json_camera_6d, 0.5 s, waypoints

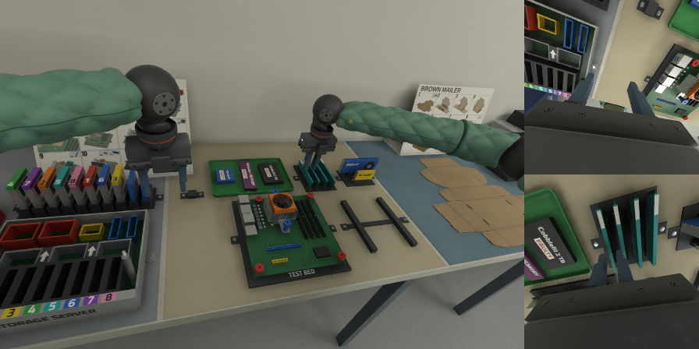R 165 -31 875, -13 76 64, 96 -5 26, 18. L -207 28 545, -14 76 64, 93 -12 34, 60. Base. Camera 1380, 14 -76 -64
{"right": {"position": [0.165, -0.031, 0.875], "rotation": [-0.230, -0.646, 0.728, 0.965, -0.053, 0.258], "gripper": 0.018}, "left": {"position": [-0.207, 0.028, 0.545], "rotation": [-0.335, -0.640, 0.692, 0.932, -0.119, 0.342], "gripper": 0.060}, "base": [0.000, 0.000, 0.000]}

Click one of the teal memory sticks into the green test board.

{"right": {"position": [0.158, -0.022, 0.893], "rotation": [-0.235, -0.643, 0.729, 0.963, -0.053, 0.264], "gripper": 0.018}, "left": {"position": [-0.207, 0.028, 0.545], "rotation": [-0.335, -0.639, 0.692, 0.932, -0.118, 0.342], "gripper": 0.060}, "base": [0.000, 0.000, 0.000]}
